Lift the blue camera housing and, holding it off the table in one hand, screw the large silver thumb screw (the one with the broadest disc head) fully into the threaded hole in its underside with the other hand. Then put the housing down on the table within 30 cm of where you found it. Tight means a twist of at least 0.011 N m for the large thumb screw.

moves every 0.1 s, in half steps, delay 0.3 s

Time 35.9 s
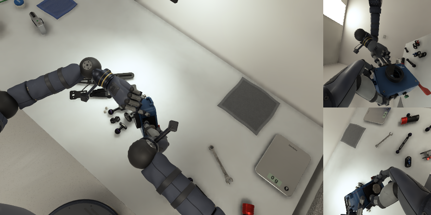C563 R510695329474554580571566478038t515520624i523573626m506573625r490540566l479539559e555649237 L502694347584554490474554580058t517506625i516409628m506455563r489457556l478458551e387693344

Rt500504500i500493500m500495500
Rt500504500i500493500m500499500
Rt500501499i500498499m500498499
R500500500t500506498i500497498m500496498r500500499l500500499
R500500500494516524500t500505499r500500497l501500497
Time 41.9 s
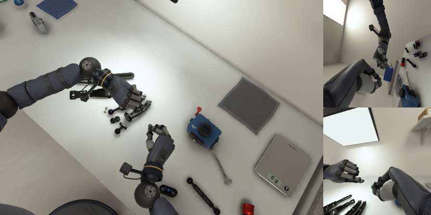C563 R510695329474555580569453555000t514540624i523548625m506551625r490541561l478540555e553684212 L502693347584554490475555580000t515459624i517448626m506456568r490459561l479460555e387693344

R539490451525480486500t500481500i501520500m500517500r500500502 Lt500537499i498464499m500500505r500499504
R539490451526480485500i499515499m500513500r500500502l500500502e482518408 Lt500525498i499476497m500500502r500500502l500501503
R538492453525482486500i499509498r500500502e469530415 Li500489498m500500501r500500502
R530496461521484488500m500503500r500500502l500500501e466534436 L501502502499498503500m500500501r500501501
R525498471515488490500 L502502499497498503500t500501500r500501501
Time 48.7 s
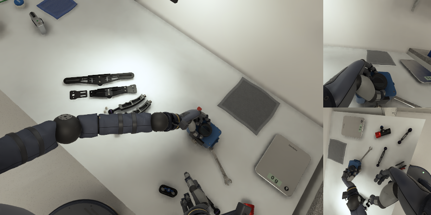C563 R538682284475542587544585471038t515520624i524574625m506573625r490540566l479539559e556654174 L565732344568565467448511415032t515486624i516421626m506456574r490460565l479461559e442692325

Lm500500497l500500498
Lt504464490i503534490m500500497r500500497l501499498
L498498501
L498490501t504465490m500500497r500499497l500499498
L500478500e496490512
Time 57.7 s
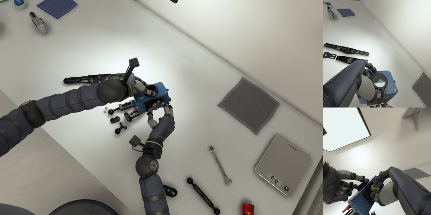C563 R514702352473540587585466542024t515527625i523566625m506566625r490541559l478540554e525714224 L507700369576564505541457420031t517484624i516421626m506455562r490457556l478458551e411697339

Rt500503499i500499500m500498499
Rt500499500i500501500m500501500
Rt500499500i500502500m500502500
R499498498t500497500i500503500m500503500
Rt500496500i500504500m500504500
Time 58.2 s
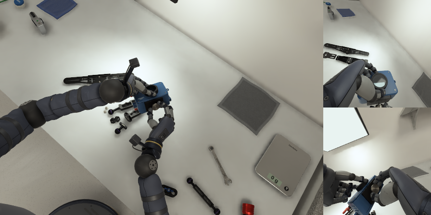C563 R514703352473540588585467541024t515527625i524566625m507566626r490541559l478540554e524715224 L507700369576564505541457420031t516484624i516421626m506455562r490457556l478458551e411697339

Rt500494500i500506500m500506500r500500502l500500502
Ri500504500r500499504l500500503
Rr500499505 Lt504465490
Rt500499500r500499504
Rl500500502
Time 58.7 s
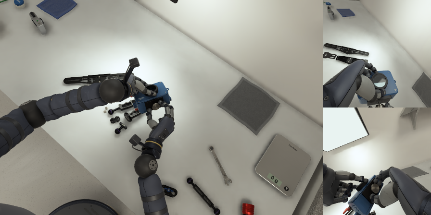C563 R514703351474540588585467541035t515522625i524572625m507572626r490541560l478540555e524715224 L507700369576564505541457420031t517484624i516421626m506455562r490457556l478458551e411697339

R500498500507488474500r500500502
R501496502518470435500l501499503
R502496499525458411500
R499498498528454406500
R497502499528454407500
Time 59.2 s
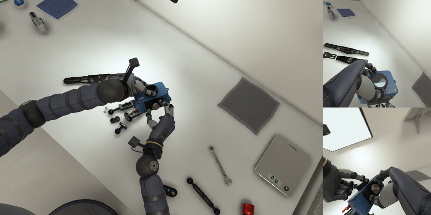C563 R514702352474541588577454544038t515520625i524573625m507574626r490540566l478540558e525714223 L507700369576564505541457420031t517484624i516421626m506455562r490457556l478458551e411697339

R495504498528456407500
R497504497528456407500
R497500497529454405500
R499496498531452404500 Lt503465490
R499496498531452404500
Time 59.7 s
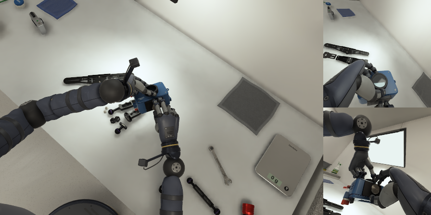C563 R514703352474542587493409541039t515520625i524573625m507574626r490540566l479539560e522716222 L507700369576564505541457420031t517484624i516421626m506455562r490457556l478458551e411697339

R497498499529452403500
R497498499528452401500
R499498498529452403500
R499498498529454403500
R499498498529454403500
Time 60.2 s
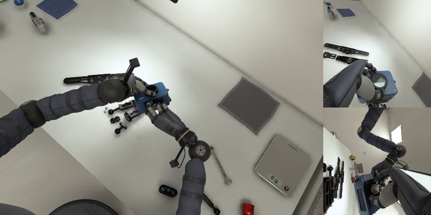C563 R514703352474541587414449498039t515520625i524573625m507574626r490540566l479539560e530705235 L507700369576564505541457420031t515484624i516421626m506455562r490457556l478458551e411697339

R499496498529454403500
R499498498529454403500
R499498498529454403500e518456512
R499498498529454403500
R499498498529454403500
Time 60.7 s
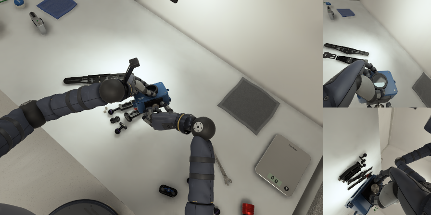C563 R514703352473541587419539457039t515520625i524573625m507574626r490540566l479539560e540687245 L507700369576564505541457420031t515484624i516421626m506455562r490457556l478458551e411697339

R500498500529454405500
R500500500529454405500
R499498498531456404500
R497498499531456404500
R499498498525464421500t500506500i500495500m500494500
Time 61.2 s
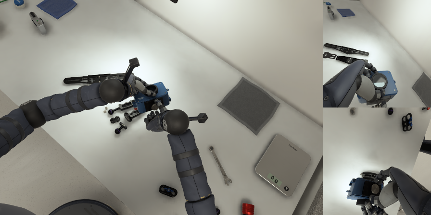C563 R514703351472541587503591458039t515520625i524573625m507574626r490540566l479539560e545676246 L507700369576564505541457420031t515484624i516421626m506455562r490457556l478458551e411697339

R500496500512482459500
R500498500504496488500t500506500i500495500m500494500
Rt500505500i500495500m500494500
Rt500505500i500495500m500494500
Rt500500499i500495500m500498499
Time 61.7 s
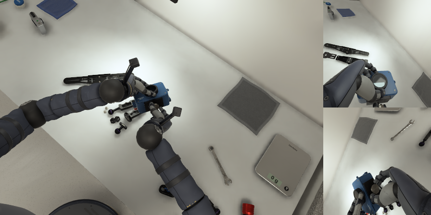C563 R514702351473541587566573486029t515525625i524569625m507569626r490540566l479539560e548671245 L507700369576564505541457420031t515484624i516421626m506455562r490457556l478458551e411697339

Rt500502500i500499500m500497499
Rt500507498i500498499m499496498r500500498l500500499
R500500500495508519500t501509498r500500497l500500497
R500500500483526556500m500495498
R499500498473540586500r500500497
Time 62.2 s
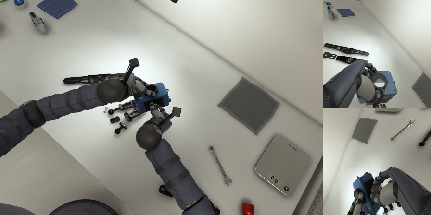C563 R514703351473541587566573486025t515526625i524565626m507566626r490540566l479539560e547671245 L507700369576564505541457420031t515484624i516421626m506455562r490457556l478458551e411697339

R497500499469544596500t500507499i499497500r500500497l501501498
R499498498469546598500l501501498
R499498498469546598500
R497498499471546597500r499501498l500501498
R497500499471546597500
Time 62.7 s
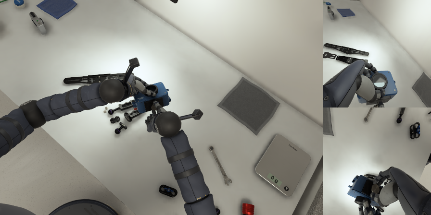C563 R514703352473541587504591458023t516527624i524565626m507565626r491540562l479540556e545674246 L507700369576564505541457420031t515484624i516421626m506455562r490457556l478458551e411697339

R497500499471544597500
R498498501471544597500
R498498501471546597500
R499498498471546597500
R499498498471546597500
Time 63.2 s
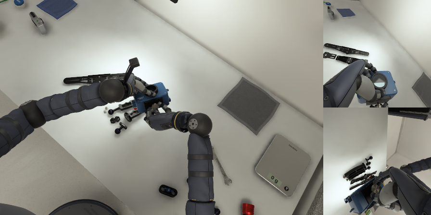C563 R514703351473541587419539456023t515527625i524565626m507565626r490541559l479541554e541684246 L507700369576564505541457420031t516484624i516421626m506455562r490457556l478458551e411697339

R498498501472546594500
R498498501472546594500e453574456
R497498499471546597500
R497500499471546597500
R499500498471546597500
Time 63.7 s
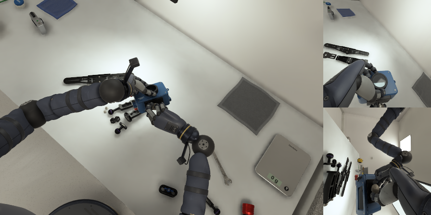C563 R514702352473542587414449498023t515527625i524565626m507565626r490541559l479541554e534700238 L507700369576564505541457420031t516484624i516421626m506455562r490457556l478458551e411697339

R500498500472546594500i500497499m499496499r500501499
R500498500473544590500
R498496501474542587500
R500496500475542589500e547474482
R502498499473544590500e534476500
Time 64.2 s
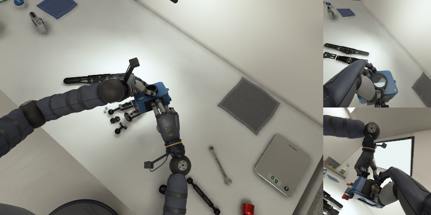C563 R514702352473541587492409541023t515527625i524564626m506565626r490541559l479541554e522716225 L507700369576564505541457420031t516484624i516421626m506455562r490457556l478458551e411697339

R503502501471546591500
R500502500471542586500e480504531
R497502499481526555500
R500500500491510521500
hold
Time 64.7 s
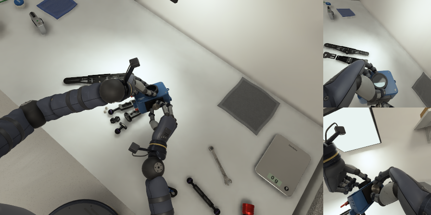C563 R514702352473540587574451546023t515527625i524564625m506565626r490542559l479541554e527713221 L507700369576564505541457420031t516484624i516421626m506455562r490457556l478458551e411697339

R502498499 Lt506465490
Rt500506498i499498499m500497499
Rt500502500i500499500m500499500
Rt500499500i500501500m500501500
Rt500498500i500502500m500502500
